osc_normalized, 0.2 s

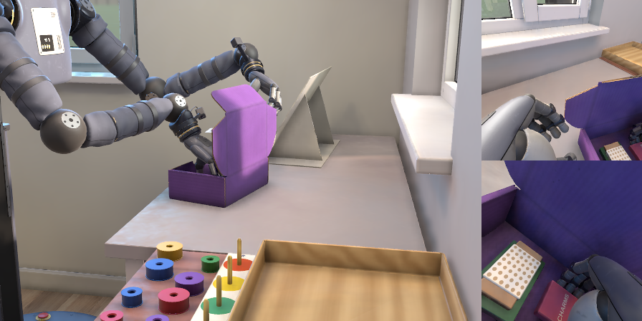R 548 -5 19, 0 0 -100, 97 -25 0, 47, tips 15 15 124, 22 77 126, 3 77 126, -12 76 122, -27 72 109. L 617 214 178, -15 -60 -79, -97 26 -1, 28, tips 15 -25 124, 21 -68 125, 4 -68 125, -12 -69 122, -28 -71 109. Base. Camera 922 -1394 436, -21 95 -24, 98 22 0

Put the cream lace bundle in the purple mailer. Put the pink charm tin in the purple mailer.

[0.000, 0.000, 0.000, 0.000, 0.000, 0.000, -0.08, 0.000, -0.052, 0.002, 0.000, 0.037, 0.001, 0.000, 0.031, 0.002, -0.001, 0.031, 0.002, 0.000, 0.020, 0.000, 0.000, 0.000, 0.000, 0.000, 0.000, 0.000, 0.42, 0.000, 0.000, 0.000, 0.000, 0.000, 0.000, 0.000, 0.000, 0.000, 0.000, 0.000, 0.000, 0.000, 0.000, 0.000, 0.000, 0.000, 0.000]
